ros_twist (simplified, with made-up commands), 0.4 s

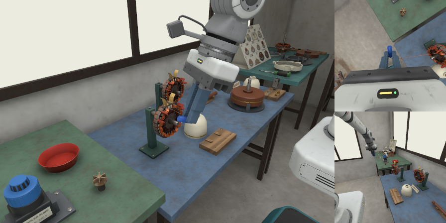R 267 542 1057, 13 32 -94, 93 -36 0, 11. Base. Camera 2 820 1267, 68 -56 -47, -64 -77 -2

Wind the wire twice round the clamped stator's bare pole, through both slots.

twist: {linear: {x: -0.069, y: -0.202, z: -0.110}, angular: {x: -0.01, y: -0.01, z: -0.01}}
gripper: {position: 0.000}
cmd_vel: {linear: {x: 0.000, y: 0.000}, angular: {z: 0.000}}
